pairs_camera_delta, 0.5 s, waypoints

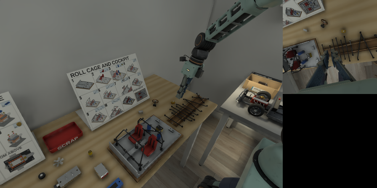R 207 2 784, -25 81 53, 69 -23 68, 11. Base. Camera 596, 4 -81 -59

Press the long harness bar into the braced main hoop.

position x=+17 y=+53 z=+67 rotation rx=+0.1 ry=-1.2 rz=+1.9
